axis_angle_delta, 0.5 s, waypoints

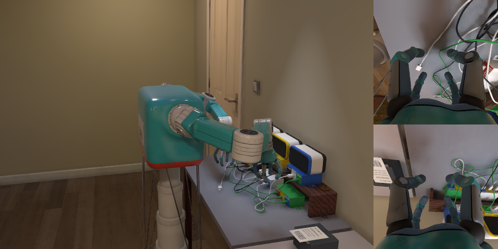R 349 -331 215, 16 2 -99, 62 78 12, 55, tips 0 -34 123, 34 0 123, 0 34 123, -34 0 123. L 322 125 103, 0 -7 -100, 61 79 -6, 60, tips 0 37 123, 37 0 123, 0 -37 123, -37 0 123. Base. Camera -275 -1568 816, 22 94 -27, 97 -23 -1

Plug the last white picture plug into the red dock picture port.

right position: 0.0 0.0 0.0; thumb: 0.0 -0.1 0.0; index: 0.0 0.0 0.0; middle: 0.0 0.0 0.0; ring: 0.0 0.0 0.0
left position: -4.1 -9.1 -4.5; rotation: -0.07 0.00 -1.00 29.2; gripper: 6.1; thumb: 0.0 0.0 0.0; index: 0.0 0.0 0.0; middle: 0.0 0.0 0.0; ring: 0.0 0.0 0.0
